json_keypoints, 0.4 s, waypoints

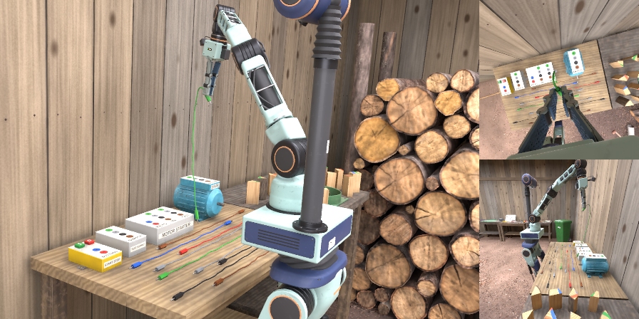R 536 -300 546, 18 0 -98, 0 -100 0, 13. Base. Camera -494 1255 646, 48 -86 -19, -86 -50 6
{"arm": {"points": [515.1, -300.5, 664.1, 536.4, -283.9, 546.0, 536.5, -316.8, 546.0]}, "base": [0.0, 0.0, 0.000]}

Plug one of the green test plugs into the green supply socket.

{"arm": {"points": [515.5, -300.6, 664.0, 536.8, -287.2, 545.9, 536.9, -314.1, 545.9]}, "base": [-26.5, -35.0, -0.004]}
